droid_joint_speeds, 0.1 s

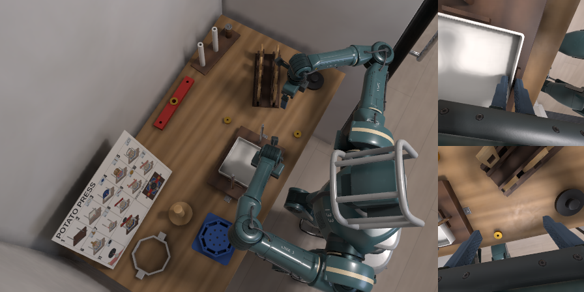R joints 105 93 -89 125 -82 103 -130, 308 -397 158, 1 0 -100, -30 -95 -1, 108. L joints 104 -6 -108 96 -77 70 -8, 331 -105 54, 0 0 -100, -97 26 0, 13. Torso joints 339. Base. Camera 340 364 1607, 11 -32 -94, -96 -26 -3

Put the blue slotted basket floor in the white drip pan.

[-0.08, -0.22, 0.03, 0.32, 0.08, -0.12, 0.33, 0.35, 0.18, 0.17, 0.14, 0.21, 0.13, 0.10, 0.20, 0.88, -0.001, 0.000, 0.000, 0.00]
